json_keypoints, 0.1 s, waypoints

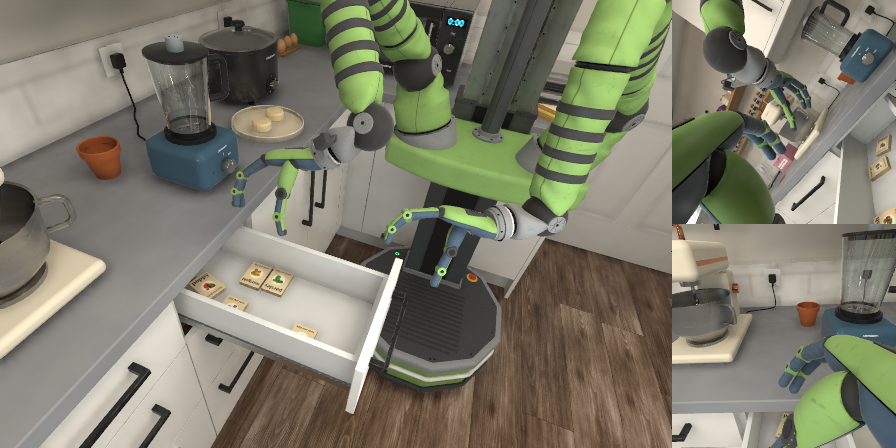R 624 -384 303, 52 -21 -83, -25 -96 9, 92, tips 15 -13 143, 23 94 144, 6 95 144. L 565 -100 255, 55 -48 -68, -9 78 -63, 118, tips 15 27 141, 23 -110 144, 6 -110 144. Camera 1079 -102 747, -72 -22 -65, -36 93 8
{"right": {"points": [562.1, -357.9, 402.0, 638.6, -329.6, 297.7, 610.1, -437.5, 307.7], "thumb": [15.2, -12.7, 142.7], "index": [23.1, 94.1, 143.8], "middle": [6.0, 94.5, 143.7]}, "left": {"points": [498.4, -41.8, 336.2, 558.7, -46.1, 211.6, 571.2, -153.1, 298.0], "thumb": [15.1, 27.5, 140.9], "index": [23.1, -110.2, 143.8], "middle": [6.1, -110.3, 143.7]}}

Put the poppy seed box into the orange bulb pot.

{"right": {"points": [611.1, -335.5, 330.2, 671.7, -314.9, 214.3, 636.4, -419.5, 231.0], "thumb": [15.2, -12.6, 142.7], "index": [23.0, 94.3, 143.8], "middle": [6.1, 94.1, 143.7]}, "left": {"points": [496.5, -60.5, 244.5, 574.3, -43.1, 131.2, 571.9, -165.6, 194.9]}}
